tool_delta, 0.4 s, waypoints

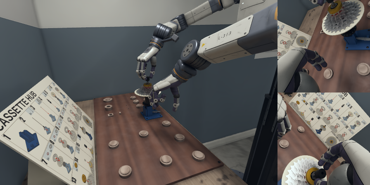R 35 167 679, -1 100 0, -83 -1 -55, 25, tips 15 27 124, 23 67 125, 6 67 125, -10 41 66, -22 41 58. L 90 247 508, 0 100 0, 85 0 -53, 61, tips 15 -8 124, 24 -85 125, 6 -85 125, -10 -40 66, -21 -39 60. Base. Camera 1210, -2 34 94, 100 5 0

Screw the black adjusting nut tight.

R500500500499501432500t500499500i500500500m500500499r500499500l501499501 L500500500500500500499t500501500i500500500m500500500r500500499l499500499 B500500500
